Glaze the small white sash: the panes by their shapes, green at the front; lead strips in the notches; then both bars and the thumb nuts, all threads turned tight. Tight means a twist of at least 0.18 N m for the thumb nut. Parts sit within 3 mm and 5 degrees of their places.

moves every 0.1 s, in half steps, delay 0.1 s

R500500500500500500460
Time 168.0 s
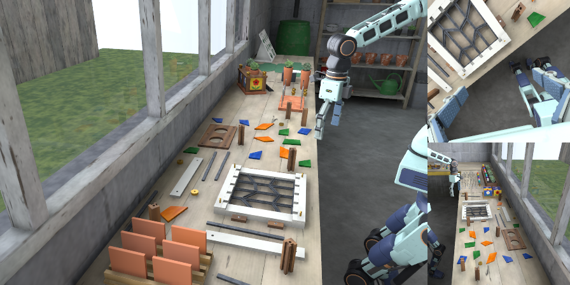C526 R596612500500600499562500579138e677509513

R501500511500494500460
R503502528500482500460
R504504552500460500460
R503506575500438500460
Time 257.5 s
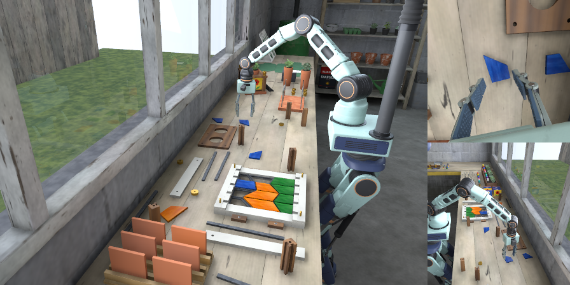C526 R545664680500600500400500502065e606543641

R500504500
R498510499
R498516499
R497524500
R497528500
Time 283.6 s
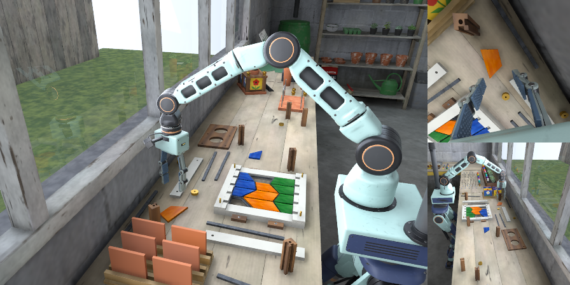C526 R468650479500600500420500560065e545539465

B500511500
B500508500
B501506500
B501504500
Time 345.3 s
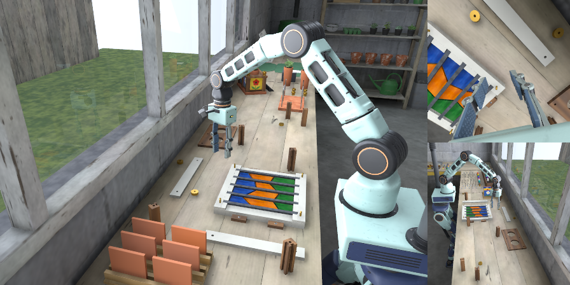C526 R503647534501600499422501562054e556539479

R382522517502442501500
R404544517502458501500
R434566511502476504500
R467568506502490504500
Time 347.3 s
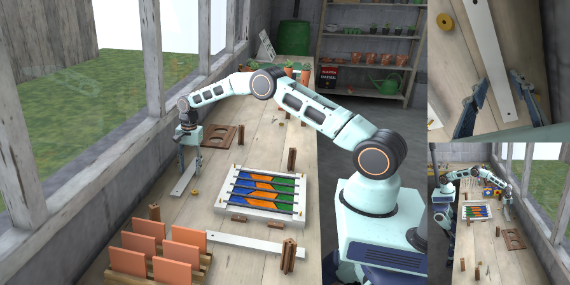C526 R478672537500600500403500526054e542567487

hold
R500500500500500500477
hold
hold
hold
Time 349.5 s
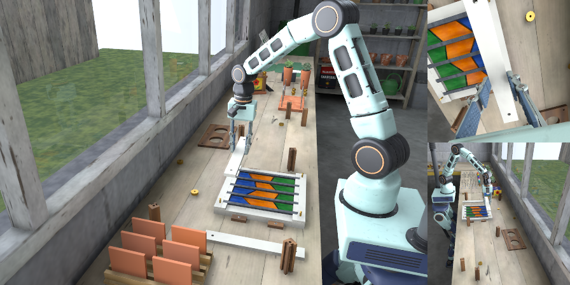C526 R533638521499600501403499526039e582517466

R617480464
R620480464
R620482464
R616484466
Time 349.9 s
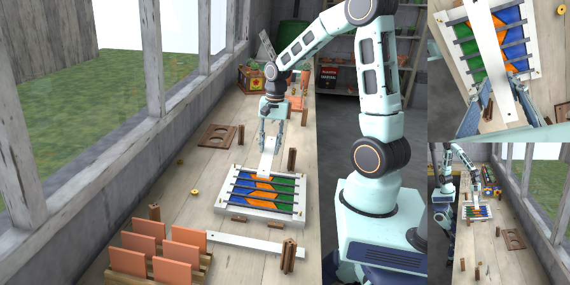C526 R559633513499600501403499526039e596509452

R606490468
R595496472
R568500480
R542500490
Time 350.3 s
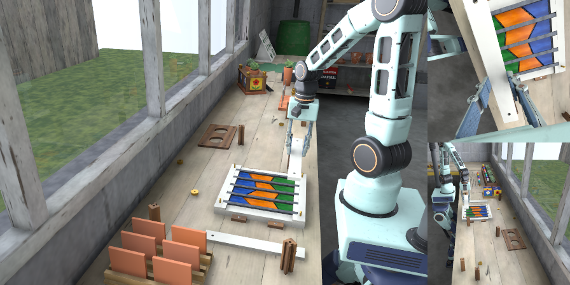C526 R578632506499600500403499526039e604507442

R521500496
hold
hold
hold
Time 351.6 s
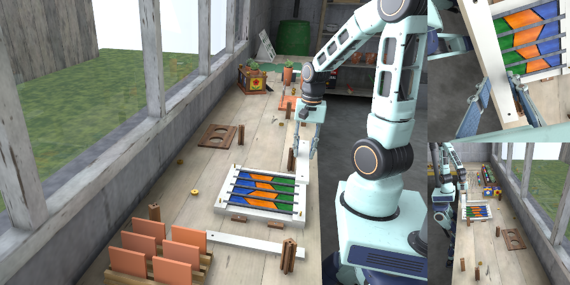C526 R580632503500600500403500526039e604507438

hold
hold
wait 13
R500502500
R500512497
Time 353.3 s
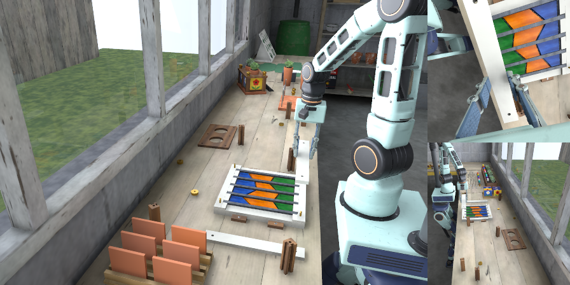C526 R580632503500600500403500526039e604507438

R496528492
R494546482
R492562475
R492572481
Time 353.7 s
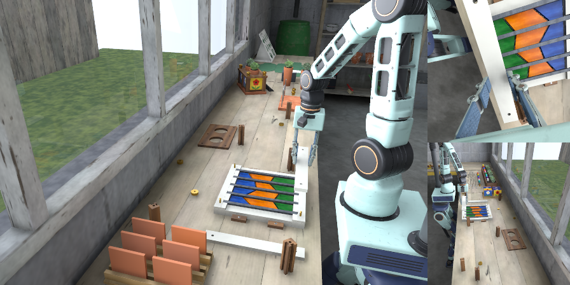C526 R579642500500600500403500526039e602508443

R496572492500498500500
R500552497
R501528498
R501512498
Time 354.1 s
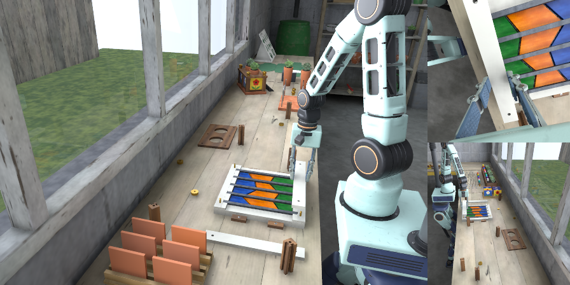C526 R579653498500600500403500525039e597510452

R500504500
hold
hold
R511506499
R521514496500502500500
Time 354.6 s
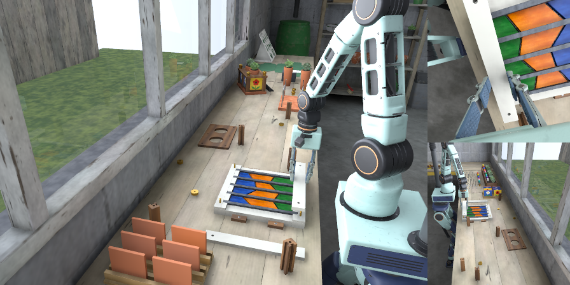C526 R579654498500600500403500525039e597510453

R517518496
R505518497
R501516498
R500512500
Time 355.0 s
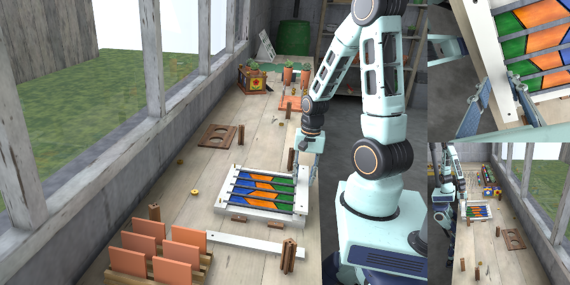C526 R582658498500600500403500526039e596511457

R500512500
R498516499
R500518500
R500518500
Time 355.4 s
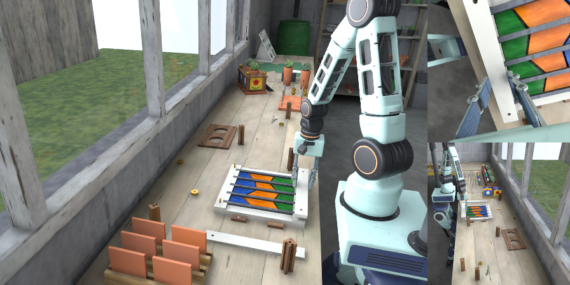C526 R582661498500600500403500526039e595513460

hold
hold
R500500500
hold
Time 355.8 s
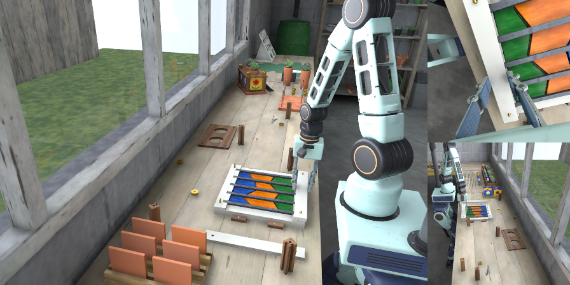C526 R582663498500600500403500526039e594513462

R500500500500500500515
hold
R500500500
hold
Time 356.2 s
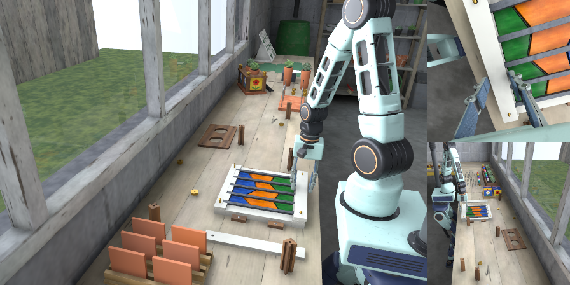C526 R582663498500600500403500526054e594513462

R500498500
R500492500
R499478502
R486442507500502500500
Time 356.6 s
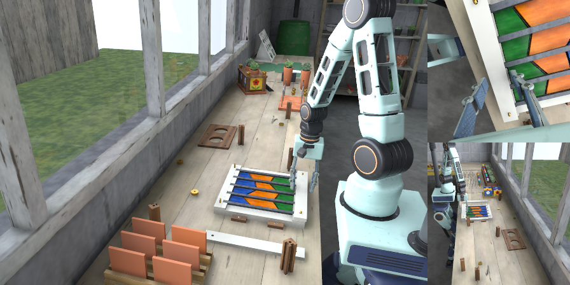C526 R582662498500600500403500526054e595512459

R470412512500506500500
R441412519500512500500
R413432527498520499500
R390462524498528499500
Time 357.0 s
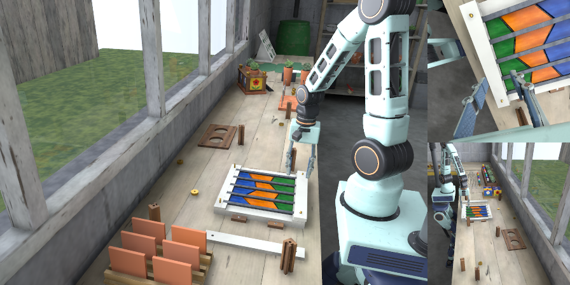C526 R573645501500600501405500532054e597509448

R376484515499532502500
R372498498499536502500
R376500484500538503500
R377500464502542501500
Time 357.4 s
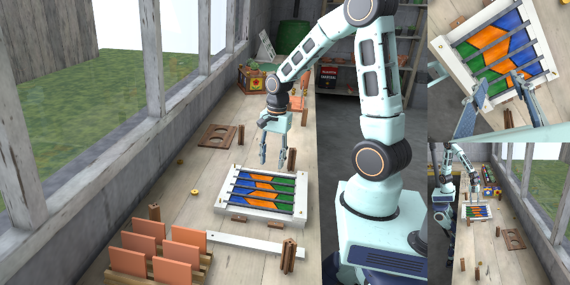C526 R547642503501600500416501555054e586512453

R385500447502544501500
R396500431500546503500
R408500417500546503500
R422500403499548502500
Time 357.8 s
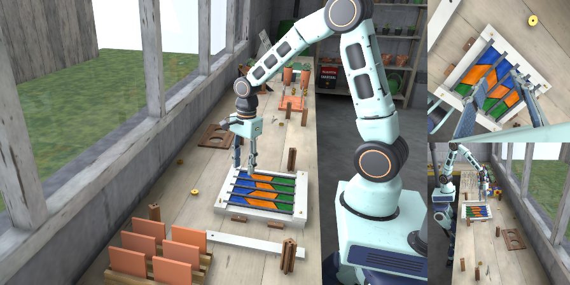C526 R523642490501600500439500579054e576514450

R438500392499550502500
R459500383499548502500
R478500379499546502500
R496500375499546502500
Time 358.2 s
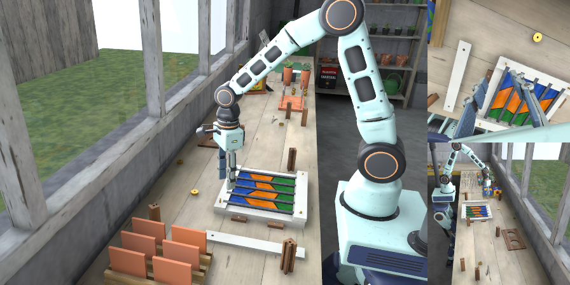C526 R511642466501600500470500595054e573514441

R512500378499544502500
R534500380499542502500
R550500386499540502500
R565500393497536500500
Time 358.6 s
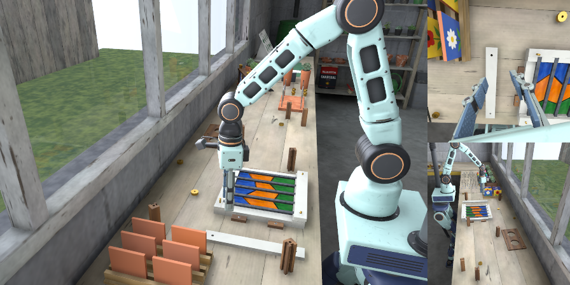C526 R515642440500600501502499600054e581510432

R571504403498532499500
R572516422498524499500
R561526441497518500500
R537534468
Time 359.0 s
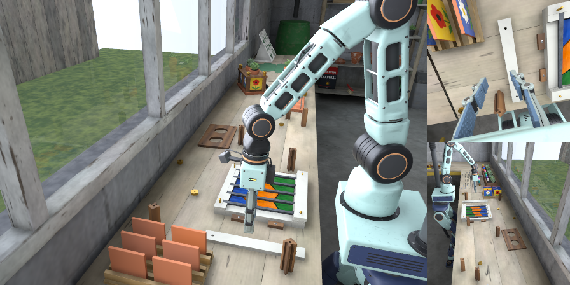C526 R530644421499600501523499597054e590508428

R512534489498504499500
R501522498
hold
hold
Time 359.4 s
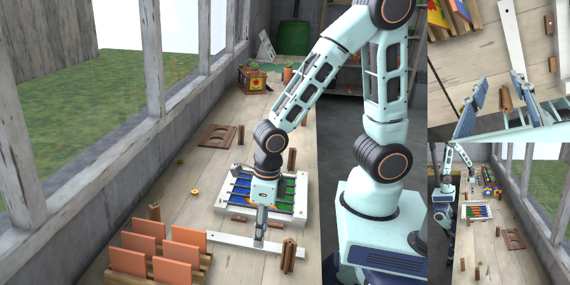C526 R533650418500600501526499597054e586509427

hold
hold
B500495500
B500487500
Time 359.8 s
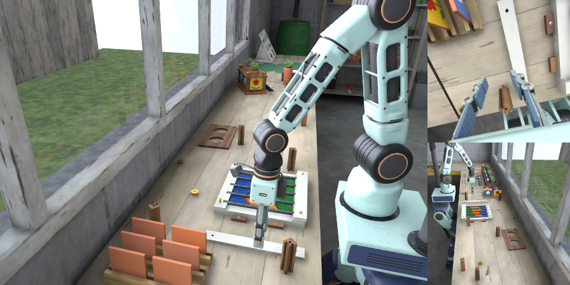C526 R533649418500600501526500597054e586509428

B500479500
B500474500
B501472500
B501474500
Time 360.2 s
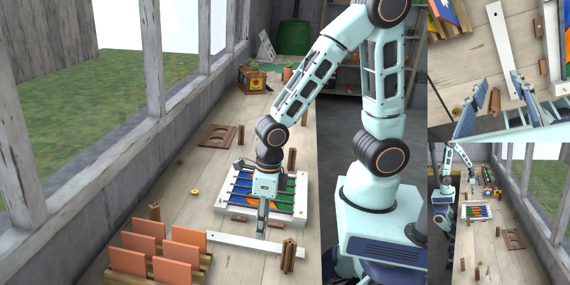C526 R536649429500600500526500597054e589509438

B500481500
B500490500
hold
hold
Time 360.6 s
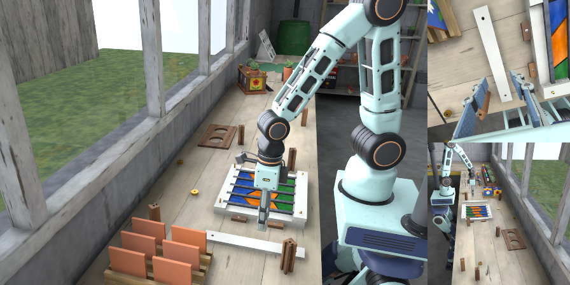C526 R537649434500600500526500597054e590509443

hold
hold
hold
R500514500
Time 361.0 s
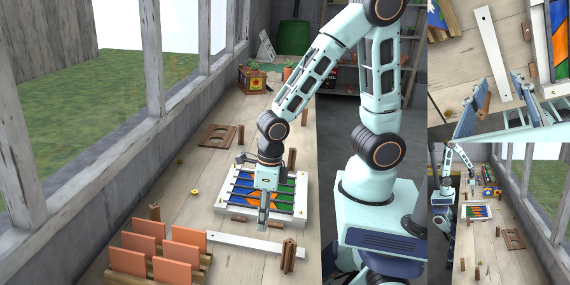C526 R537649434500600500526500597054e590509443

R501530498
R501550498
R501562498
R501550498
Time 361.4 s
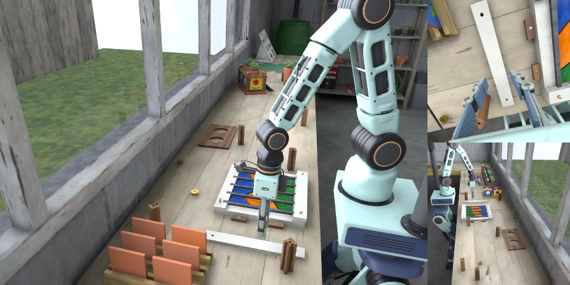C526 R538659434500600501526499597054e580512442

R501528498
R500510500
hold
hold
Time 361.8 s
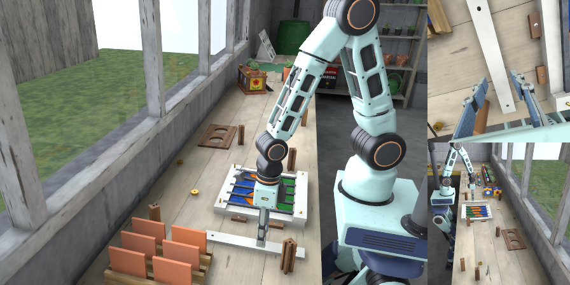C526 R538663434500600501526500597054e576514441

hold
R500506500
R500512500
R500522500
R500528500
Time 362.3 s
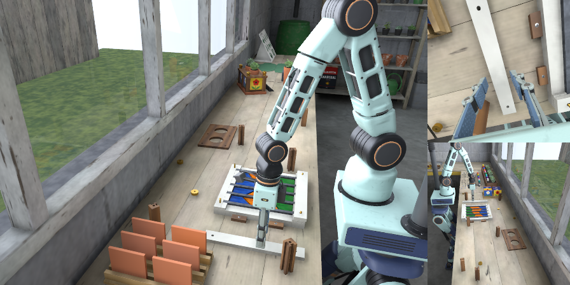C526 R538665434500600500526500597054e573515441

R500526500
R500520500
R500514500
R500510500
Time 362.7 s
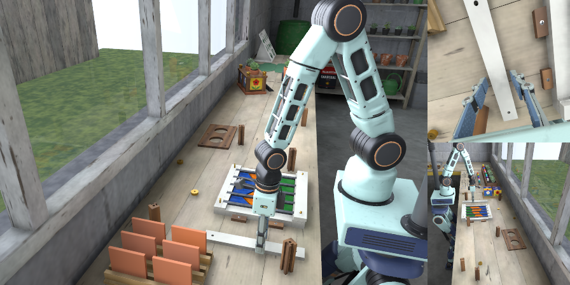C526 R538670434500600501526499597054e568518440

hold
R500502500
hold
R500500500498498499500
